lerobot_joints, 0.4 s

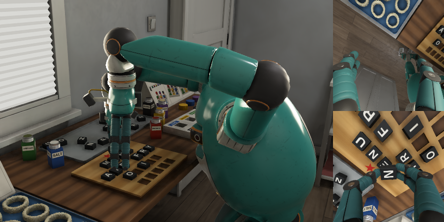R joints 116 40 -71 102 96 -93 -23, 445 11 77, 1 0 -100, -35 94 0, 31, tips 0 -25 145, 12 24 147, -12 24 146. L joints 46 129 -2 105 -50 98 -67, 372 402 257, 0 0 -100, 0 -100 0, 126, tips 0 75 145, 12 -74 147, -12 -74 147. Torso joints 393. Base. Camera 293 1153 606, -2 -95 -32, -100 2 2
{"right_j1.pos": 116.5, "right_j2.pos": 40.0, "right_j3.pos": -71.4, "right_j4.pos": 101.7, "right_j5.pos": 96.4, "right_j6.pos": -92.8, "right_j7.pos": -22.9, "right_grip.pos": 25, "right_thumb_x.pos": 0.0, "right_thumb_y.pos": -24.7, "right_thumb_z.pos": 145.0, "right_index_x.pos": 11.5, "right_index_y.pos": 23.6, "right_index_z.pos": 146.6, "right_middle_x.pos": -11.5, "right_middle_y.pos": 23.9, "right_middle_z.pos": 146.3, "left_j1.pos": 45.9, "left_j2.pos": 128.7, "left_j3.pos": -2.4, "left_j4.pos": 104.9, "left_j5.pos": -50.0, "left_j6.pos": 97.5, "left_j7.pos": -66.7, "left_grip.pos": 100, "left_thumb_x.pos": 0.0, "left_thumb_y.pos": 75.1, "left_thumb_z.pos": 145.4, "left_index_x.pos": 11.5, "left_index_y.pos": -74.1, "left_index_z.pos": 146.5, "left_middle_x.pos": -11.5, "left_middle_y.pos": -74.1, "left_middle_z.pos": 146.5, "t1.pos": 392.6, "forward.pos": 0.0, "left.pos": 0.0, "turn_left.pos": 0.0}

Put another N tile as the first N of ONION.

{"right_j1.pos": 117.6, "right_j2.pos": 32.4, "right_j3.pos": -70.0, "right_j4.pos": 107.7, "right_j5.pos": 96.7, "right_j6.pos": -93.3, "right_j7.pos": -41.4, "right_grip.pos": 13, "right_thumb_x.pos": 0.0, "right_thumb_y.pos": -14.8, "right_thumb_z.pos": 142.0, "right_index_x.pos": 11.5, "right_index_y.pos": 14.9, "right_index_z.pos": 144.5, "right_middle_x.pos": -11.5, "right_middle_y.pos": 16.7, "right_middle_z.pos": 144.7, "left_j1.pos": 46.0, "left_j2.pos": 128.7, "left_j3.pos": -2.5, "left_j4.pos": 104.9, "left_j5.pos": -50.0, "left_j6.pos": 97.5, "left_j7.pos": -66.7, "left_grip.pos": 100, "left_thumb_x.pos": 0.0, "left_thumb_y.pos": 75.1, "left_thumb_z.pos": 145.4, "left_index_x.pos": 11.5, "left_index_y.pos": -74.1, "left_index_z.pos": 146.5, "left_middle_x.pos": -11.5, "left_middle_y.pos": -74.1, "left_middle_z.pos": 146.5, "t1.pos": 392.3, "forward.pos": 0.0, "left.pos": 0.0, "turn_left.pos": 0.0}
